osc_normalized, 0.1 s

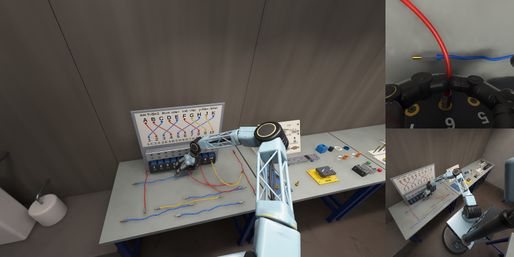R 791 114 66, 8 26 -96, -10 96 25, 0, tips 0 -11 157, 30 95 176, 0 6 159, -30 95 176. Base. Head -9 36. Camera 25 190 1005, 80 -12 -58, -15 -99 0

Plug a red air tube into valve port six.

[-0.016, 0.000, -0.001, 0.000, 0.000, 0.000, 1.00, 0.000, -0.069, 0.025, 0.000, 0.059, -0.038, 0.000, 0.100, 0.044, 0.000, 0.060, -0.039, 0.003, 0.000, 0.000, 0.000, 0.000]
